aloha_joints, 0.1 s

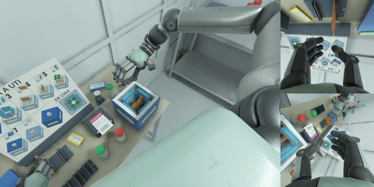R joints 96 67 -108 107 -41 47 56, 467 -169 344, -15 83 -53, 9 55 83, 20, tips 0 -19 145, 23 18 147, 0 18 147, -23 18 147. L joints 5 66 -82 135 68 -45 -57, 395 274 159, 80 4 -60, -8 100 -5, 22, tips 0 21 145, 23 -19 146, 0 -19 146, -23 -19 146. Torso joints 920. Base. Camera 115 -38 785, 48 -30 -82, -53 -85 0
[0.092, 1.147, -1.432, 2.360, 1.182, -0.787, -1.003, 0.17, 0.000, 0.021, 0.145, 0.023, -0.019, 0.146, 0.000, -0.019, 0.146, -0.023, -0.019, 0.146, 1.676, 1.170, -1.884, 1.863, -0.708, 0.816, 0.973, 0.16, 0.000, -0.019, 0.145, 0.023, 0.018, 0.147, 0.000, 0.018, 0.147, -0.023, 0.018, 0.147, 0.920, 0.000, 0.000, 0.000]

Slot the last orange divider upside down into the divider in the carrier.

[0.045, 1.098, -1.426, 2.343, 1.247, -0.878, -0.959, 0.17, 0.000, 0.021, 0.144, 0.023, -0.019, 0.146, 0.000, -0.019, 0.146, -0.023, -0.019, 0.146, 1.676, 1.169, -1.884, 1.862, -0.708, 0.816, 0.973, 0.16, 0.000, -0.019, 0.145, 0.023, 0.019, 0.147, 0.000, 0.018, 0.147, -0.023, 0.018, 0.147, 0.920, 0.000, 0.000, 0.000]
